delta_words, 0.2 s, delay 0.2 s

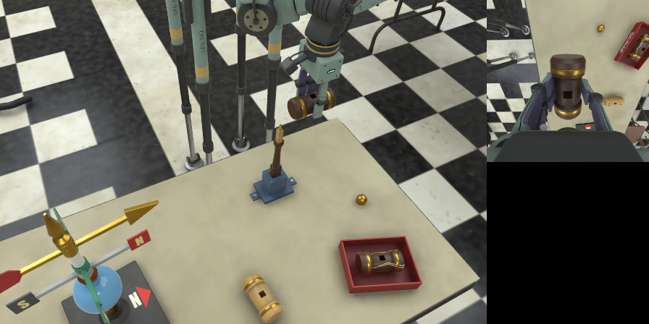R 157 628 673, 0 100 0, 42 0 -91, 43. Base. Camera 1657, 1 78 62, 100 -1 0

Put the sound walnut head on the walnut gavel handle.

R left 4 up 6 near 3 ccw 1 close 9 B500500500
